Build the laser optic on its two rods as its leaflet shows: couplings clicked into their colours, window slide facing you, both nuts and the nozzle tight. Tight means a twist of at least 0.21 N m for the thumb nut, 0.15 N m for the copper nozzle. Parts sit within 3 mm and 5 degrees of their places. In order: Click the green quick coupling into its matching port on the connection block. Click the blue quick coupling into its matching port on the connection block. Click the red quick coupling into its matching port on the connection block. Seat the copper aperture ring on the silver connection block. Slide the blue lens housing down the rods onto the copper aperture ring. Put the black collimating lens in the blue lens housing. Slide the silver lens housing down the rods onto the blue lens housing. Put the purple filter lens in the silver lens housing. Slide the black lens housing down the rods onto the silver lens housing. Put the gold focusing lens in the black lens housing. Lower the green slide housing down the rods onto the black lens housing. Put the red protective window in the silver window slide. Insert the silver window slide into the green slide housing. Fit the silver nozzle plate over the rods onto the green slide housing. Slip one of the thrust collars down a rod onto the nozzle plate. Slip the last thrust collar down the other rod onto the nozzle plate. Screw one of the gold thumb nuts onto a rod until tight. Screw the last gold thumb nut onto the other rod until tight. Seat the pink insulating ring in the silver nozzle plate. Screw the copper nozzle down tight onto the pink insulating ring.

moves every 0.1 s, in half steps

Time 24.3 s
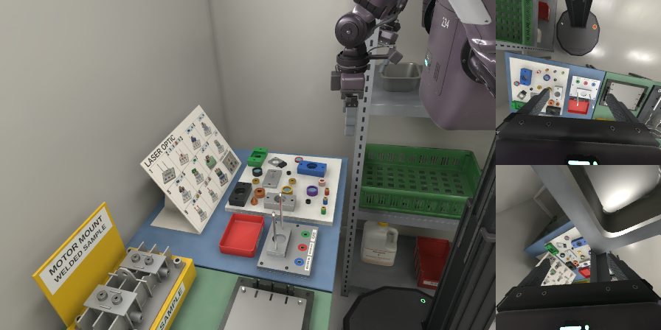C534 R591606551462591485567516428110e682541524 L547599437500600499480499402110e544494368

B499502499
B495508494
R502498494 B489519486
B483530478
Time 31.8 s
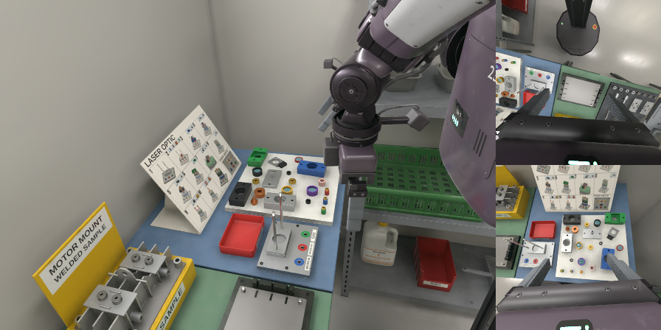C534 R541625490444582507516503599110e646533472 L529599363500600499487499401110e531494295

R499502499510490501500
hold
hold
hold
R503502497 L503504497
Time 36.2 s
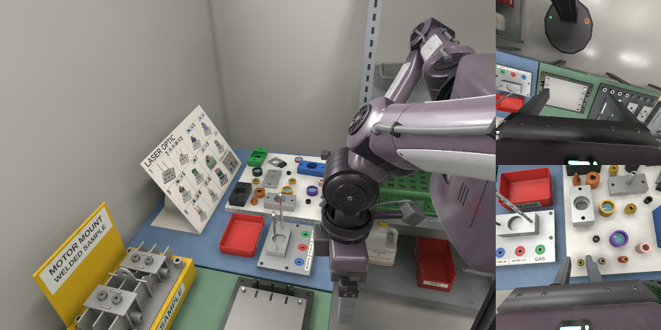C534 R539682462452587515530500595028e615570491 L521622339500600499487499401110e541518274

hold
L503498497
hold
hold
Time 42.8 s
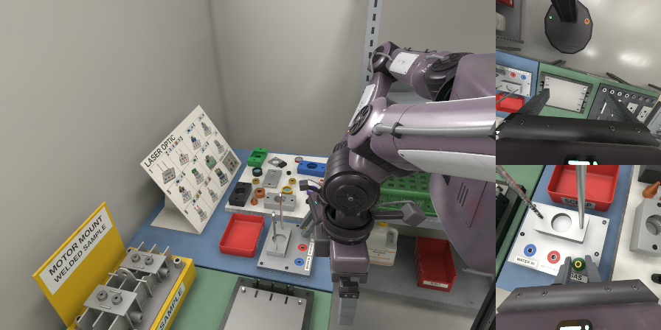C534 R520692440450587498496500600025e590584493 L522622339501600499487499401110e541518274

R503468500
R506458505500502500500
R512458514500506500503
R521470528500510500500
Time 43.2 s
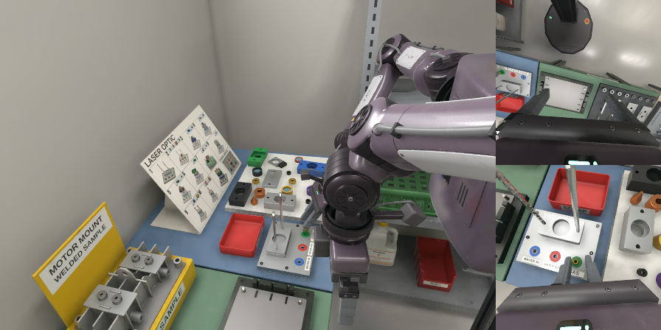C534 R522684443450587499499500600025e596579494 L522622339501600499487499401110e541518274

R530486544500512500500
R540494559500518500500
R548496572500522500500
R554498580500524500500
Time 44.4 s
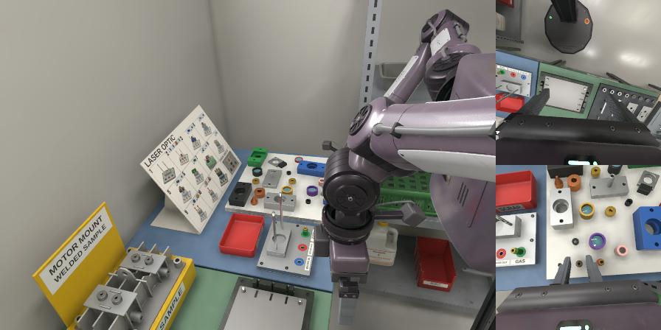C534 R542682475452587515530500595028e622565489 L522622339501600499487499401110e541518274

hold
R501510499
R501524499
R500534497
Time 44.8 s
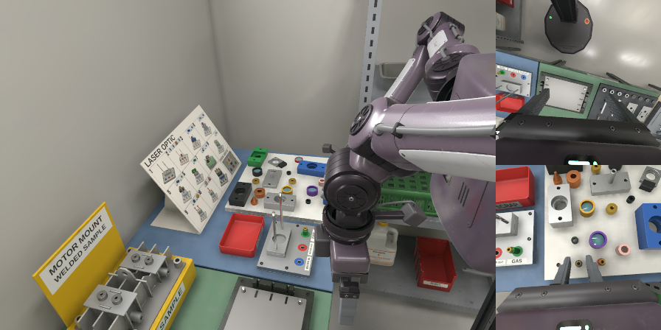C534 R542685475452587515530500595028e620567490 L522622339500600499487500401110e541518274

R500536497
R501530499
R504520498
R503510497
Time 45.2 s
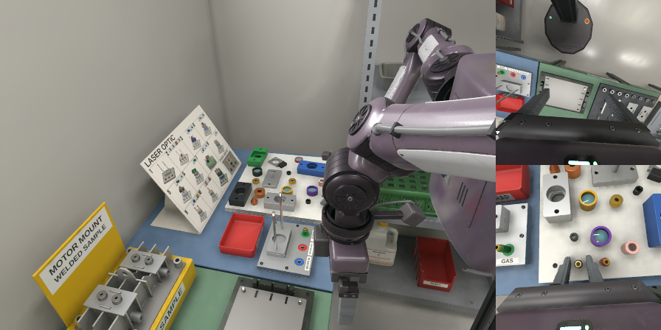C534 R542692475452587515530500595028e614570492 L522622339501600499487499401110e541518274

hold
hold
R503498497501500501472
hold
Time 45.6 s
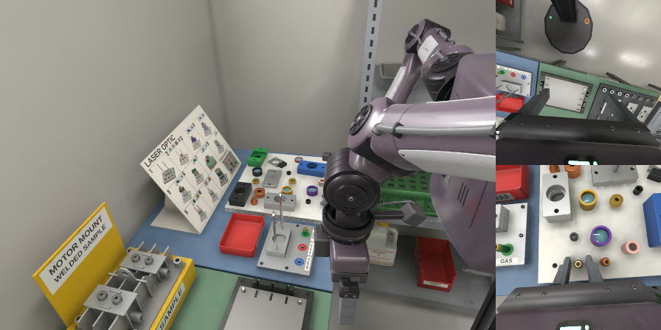C534 R542692474452586515530500595028e613570492 L522622339500600499487500401110e541518274

hold
R501498499
hold
hold
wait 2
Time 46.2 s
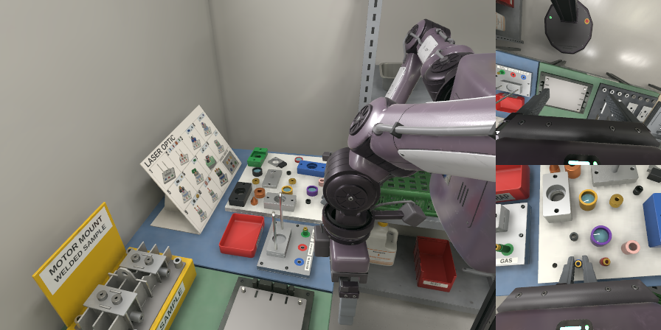C534 R542692474452586515530500595014e613570492 L522622339500600499487499401110e541518274

R501480499
R501460499
R503444497e550474484
R501438493e550474481
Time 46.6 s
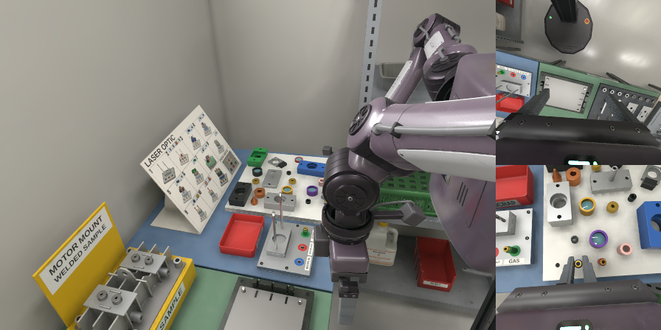C534 R542685474452586515530500595014e620567490 L522622339501600499487499401110e541518274

R491446481500498500500e531484488
R483466462499494499500e506504497
R471486443500490500500
R464500428500488500500
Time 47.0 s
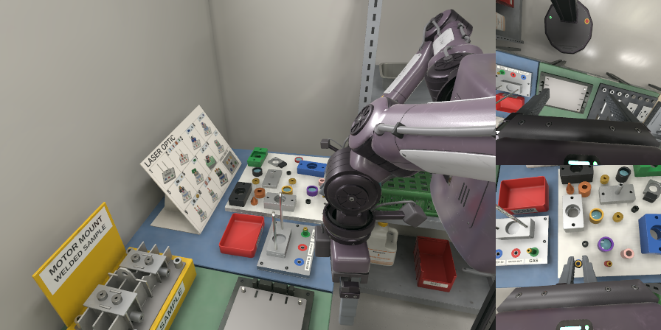C534 R539677467452586513526500597014e622566489 L522622339500600499487499401110e541518274

R457506411500486500500
R454508403500484500500
R454508397500484500500
R453506398500484500500
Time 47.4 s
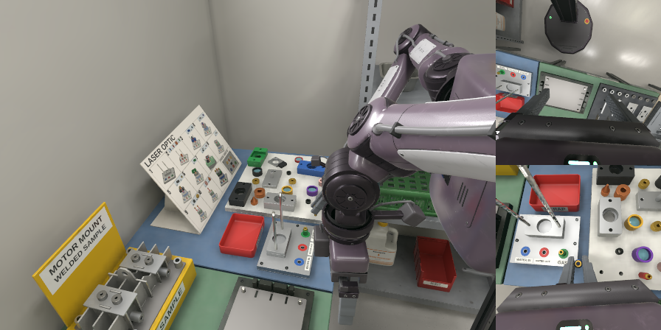C534 R530679450451587508516500599014e604575493 L522622339501600499487499401110e541518274

R453506398500484500500
R453508401500484500500e382544486
R456508407500484500500e387540477
R460506416500486500500
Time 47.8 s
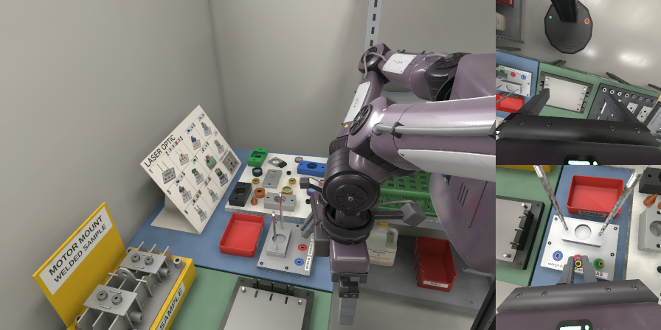C534 R517681426450587501502500600014e580585491 L522622339500600499487499401110e541518274

R469512430500490500500
R478520447500492500500
R489526471
R498526487
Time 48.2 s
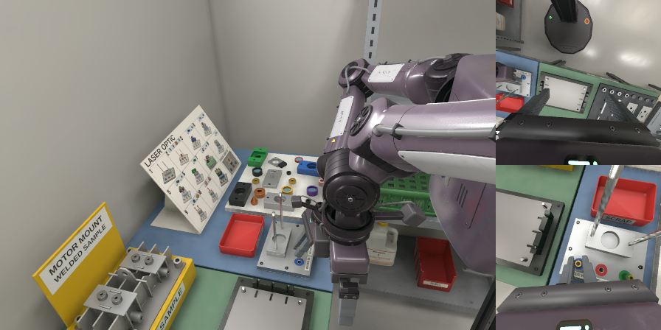C534 R512685414450587498497500600014e567592485 L522622339500600499487500401110e542518274

R503516497499498501500
hold
hold
hold
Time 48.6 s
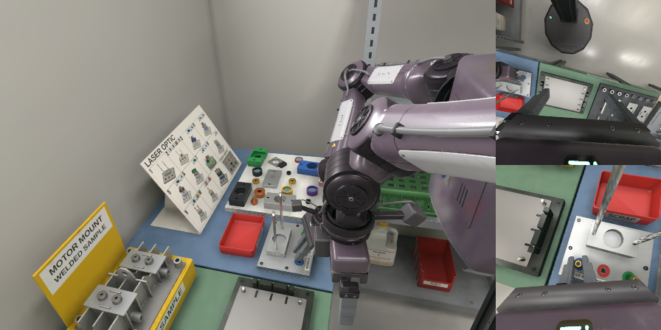C534 R512688414450586497496500600014e567592485 L522622339500600499487500401110e542518274

R501506499
R503512500503500500500
R506516500
R503516500500500500500
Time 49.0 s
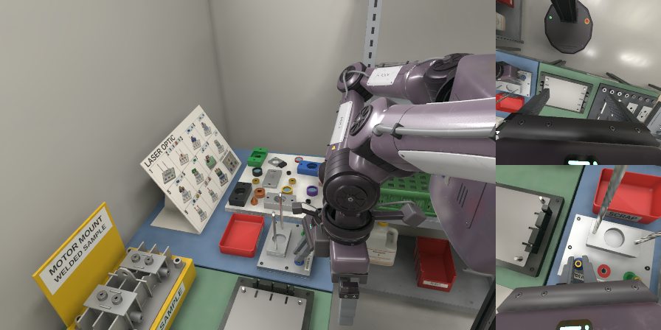C534 R512690414450587499496499600014e566593484 L522622339501600499487500401110e542518274

R503518500
R504518498
R504518498
R504522498
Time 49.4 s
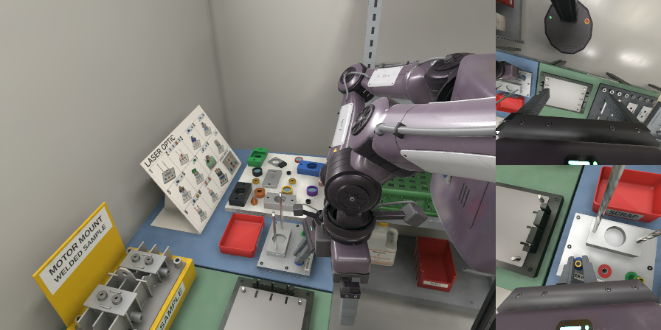C534 R512691414449586499496499600014e566594484 L522622339500600499487500401110e541518274

hold
hold
hold
R503504500
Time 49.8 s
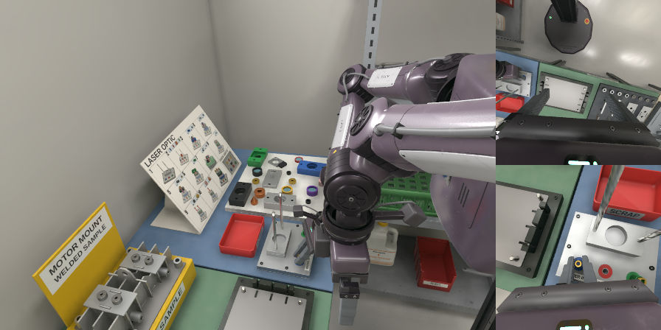C534 R512692414449586498496500600014e566594484 L522622339500600499487500401110e541518274

R501496499
R501494499
hold
hold
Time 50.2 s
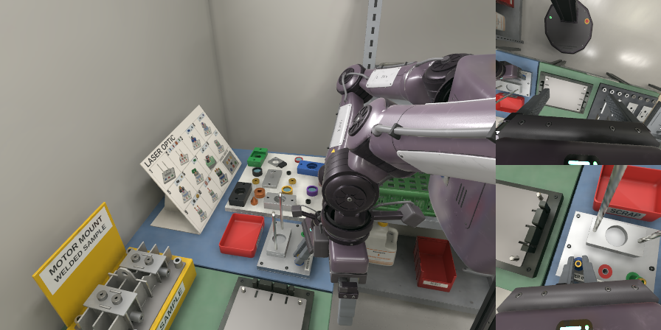C534 R512692414450587498496500600014e566594484 L521622339501600499487500401110e542518274

R501496499
R501498499500500500511
hold
hold
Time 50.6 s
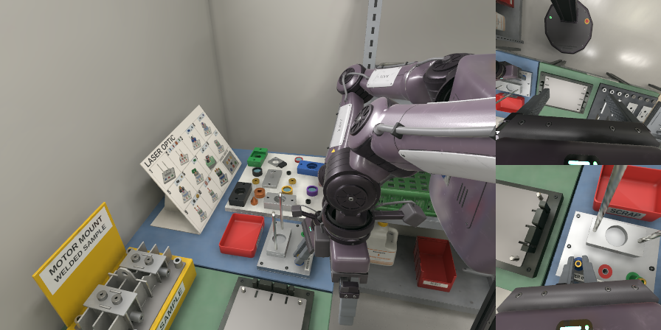C534 R512692414450587498496500600014e566594484 L522622339500600499487500401110e542518274

hold
hold
R503500500
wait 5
R503500500
hold
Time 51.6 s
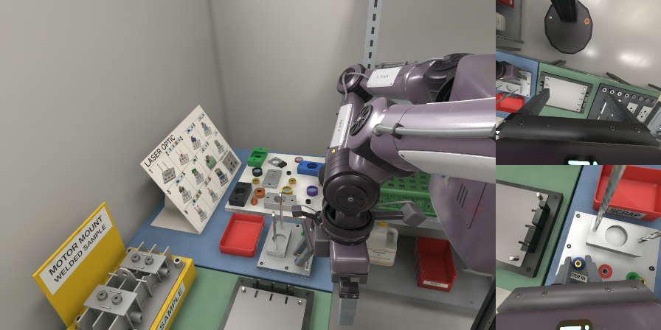C534 R512692414450587498496500600025e566594484 L522622339501600499487500401110e542518274

hold
hold
R501482499
R503464500
R507456510501502501500
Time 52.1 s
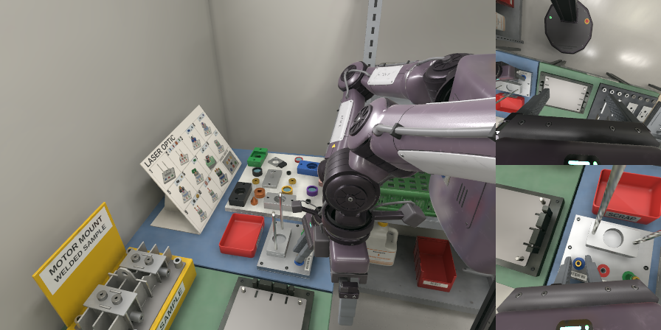C534 R512687414450587498496500600025e567593485 L522622339501600499487500401110e542518274

R513460521501504501503
R520474538500506500500
R526488554500508500500
R536496572500510500500
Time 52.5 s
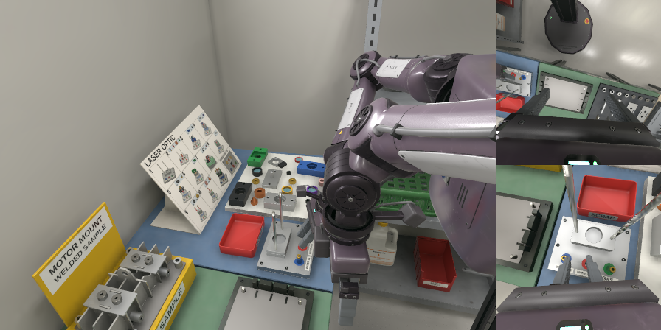C534 R517683424450587501501499600028e577588490 L522622339501600500487500401110e542518274

R544500585500512500500
R546500595500512500500
R547498596500512500500
R547498593500514500500
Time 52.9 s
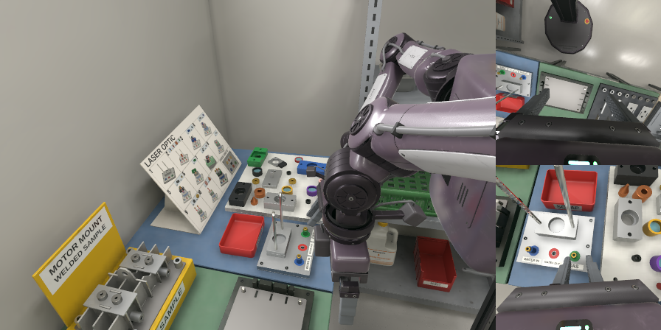C534 R527683445451587506511500599028e598579494 L522622339500600499487500401110e542518274

R547498593500514500500
R546498595500512500500
R546498595501512501500e573462486
R546498595501514501500e563468482
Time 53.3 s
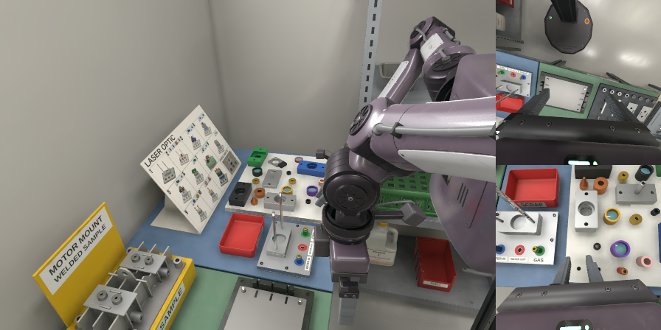C534 R537682466451587510520500598028e615569491 L522622339501600499487500401110e541518274

R546498592500514500500e553472481
R541498582500512500500e543478483
R536498570500510500500
R524498550500508500500
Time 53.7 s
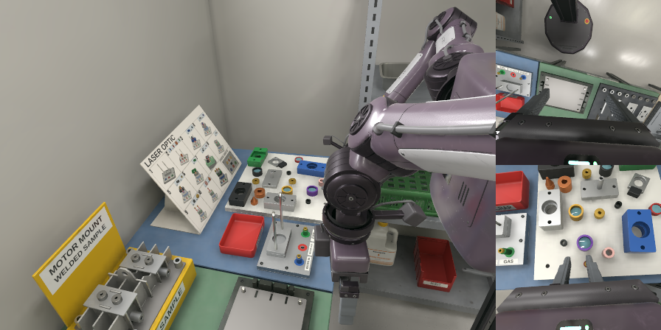C534 R545682484452587514529500596028e626564487 L522622339500600499487499401110e541517274

R517500532
R508498515501502501500
hold
hold
hold
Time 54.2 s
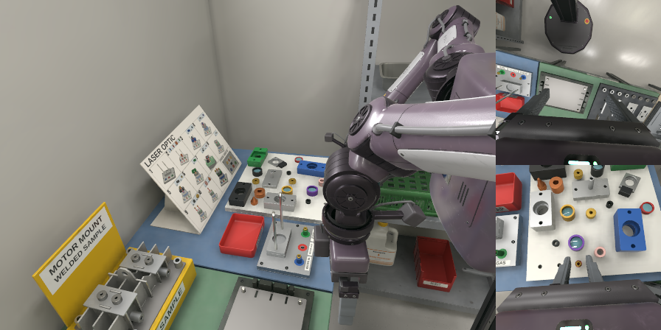C534 R546682487452586515530500595028e627563487 L522622339501600499487499401110e541518274

hold
R501498496
hold
hold
hold
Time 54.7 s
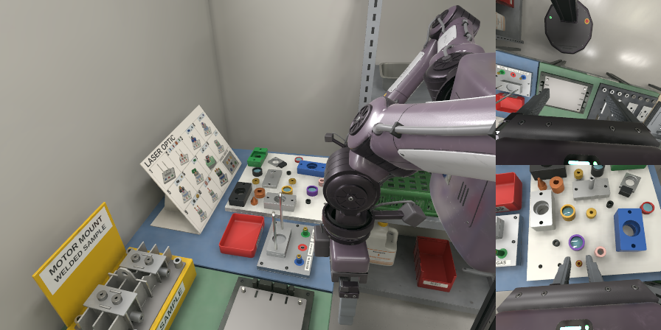C534 R546682486452586515530500595028e627563487 L522622339500600499487499401110e541518274

R500510497
R500524497
R501532499
R503534497
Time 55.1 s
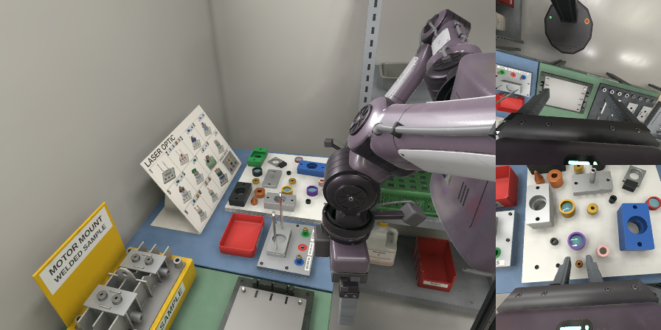C534 R546687486452586515530500595028e623565489 L522622339500600499487499401110e541518274

R503530497
R501520499
R501510499
hold
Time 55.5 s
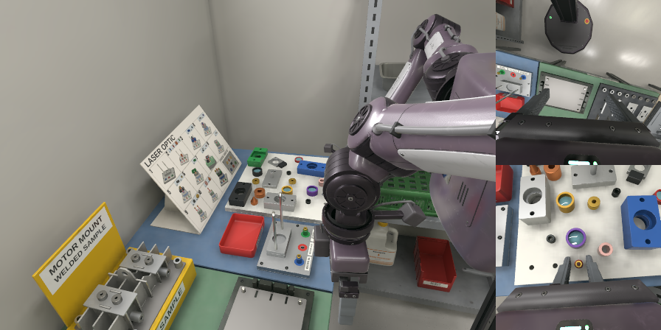C534 R546692486452586515530500595028e618568490 L522622339500600499487499401110e541518274

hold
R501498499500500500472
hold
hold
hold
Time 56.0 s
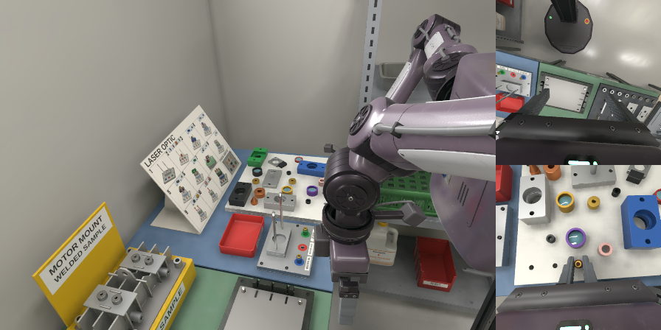C534 R546692486452587515530500595015e618568490 L522622339500600499487499401110e541518274

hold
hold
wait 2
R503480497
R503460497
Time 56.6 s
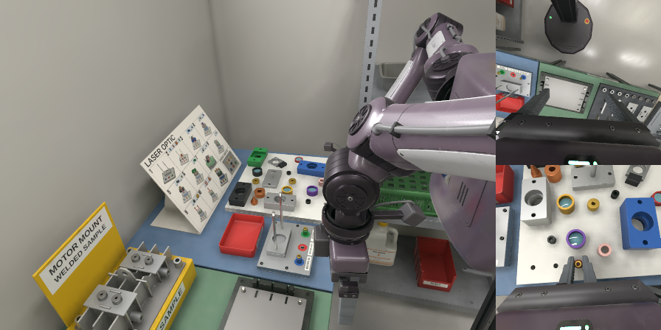C534 R546690486452587515530500595014e619567490 L522622339501600499487499401110e541518274

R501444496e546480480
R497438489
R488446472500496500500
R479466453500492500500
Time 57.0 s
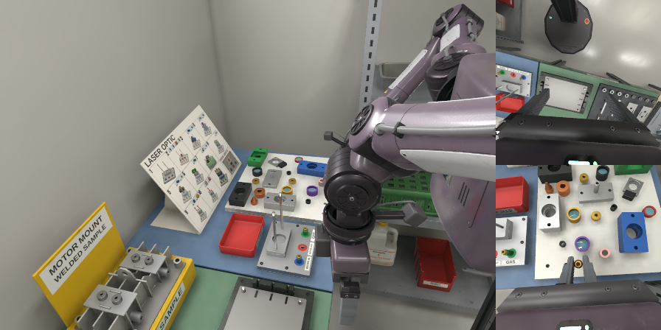C534 R544678482452586514528500596016e628562486 L522622339500600499487500401110e541518274

R468484435500488500500
R459498421500486500500
R456502410500486500500
R456502404500486500500
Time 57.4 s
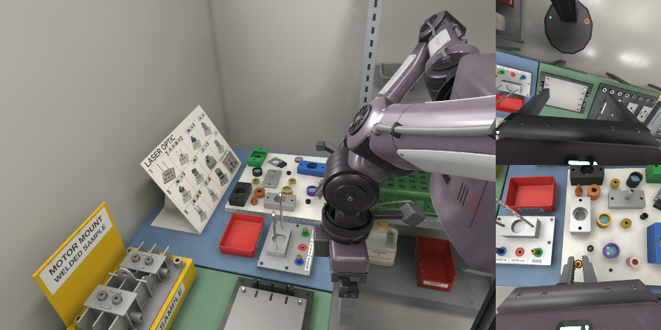C534 R535678465451587509518500598014e621566490 L521622339501600499487499401110e541518274

R456502404500484500500
R454502403500484500500
R454504403500484500500
R453504404500484500500
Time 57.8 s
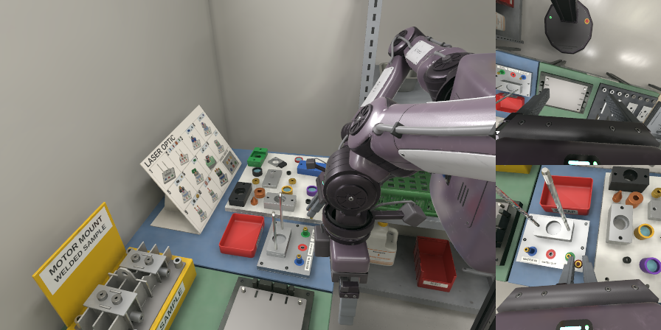C534 R524679444450587503506500600014e603575493 L522622339500600499487499401110e541518274

R460506414500486500500
R466512425500488500500e412536492
R474522440500490500500e422528490
R480528457500492500500
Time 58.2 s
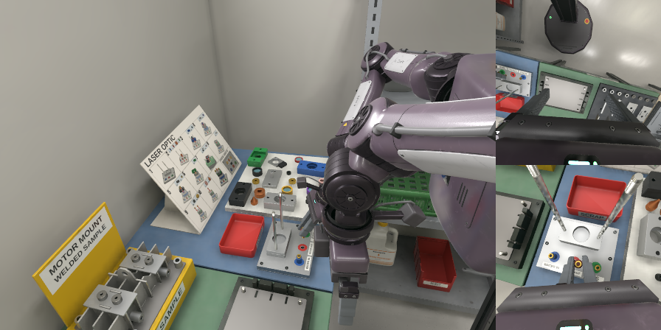C534 R517683429450587499497500600014e585583492 L521622339500600499487500401110e541518274

R492530473
R498526490
R501514499
R503504500
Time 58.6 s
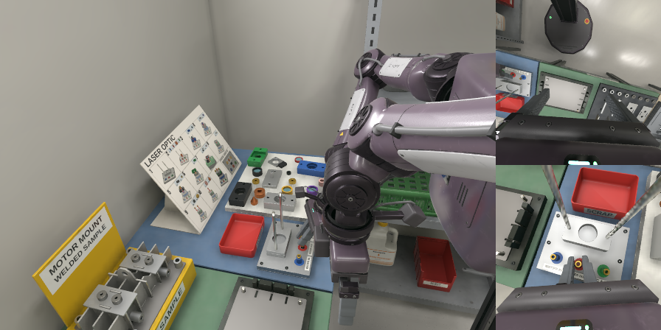C534 R516688427451587498496500600014e580587491 L522622339500600499487499401110e541517274

hold
hold
hold
R503506500501498501500
R503512500
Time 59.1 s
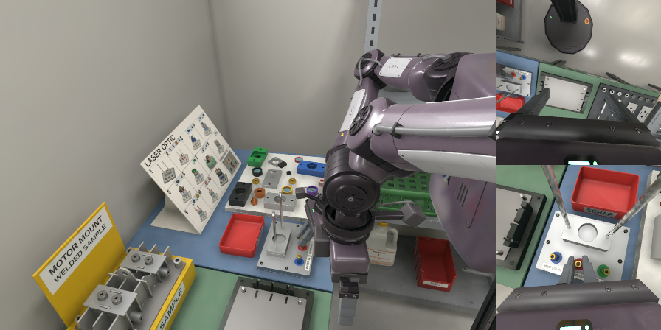C534 R516689427450587498495499600014e580587490 L522622339501600499487500401110e541517274

R504516498
R504516498
R504516498
R504518498
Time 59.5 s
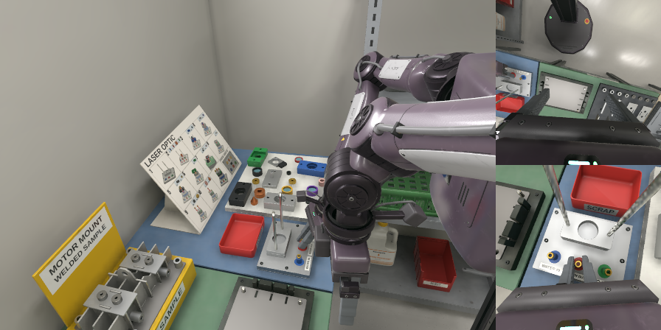C534 R516691427449586498496499600014e579588490 L522622339500600499487500401110e541517274

R504518498499500499500
R504520498
R504520498
hold
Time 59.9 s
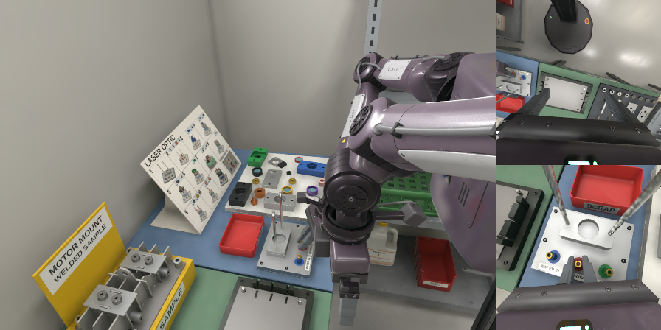C534 R516692427449586498496500600014e579589490 L522622339500600499487500401110e541517274

hold
R504502498
R501494499
hold
hold
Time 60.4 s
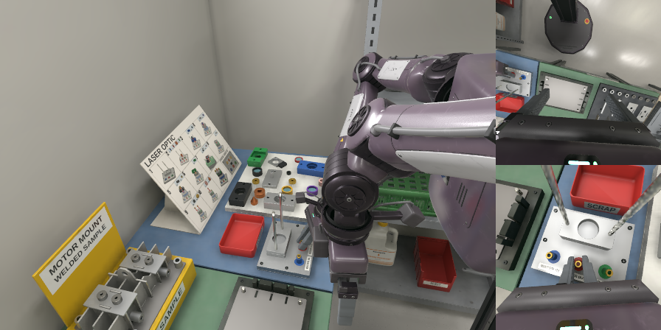C534 R516692427450587498496500600014e579589490 L521622339501600499487500401110e541518274

hold
hold
R503496497
R503498497501500501511
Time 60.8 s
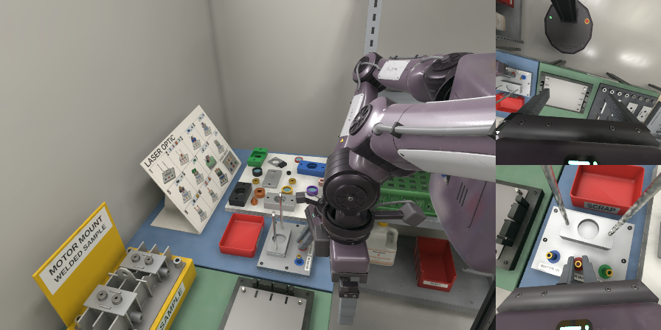C534 R516692427450587498496500600014e579589490 L522622339500600499487500401110e541517274

hold
R503498497500500500500
hold
R503500500
hold
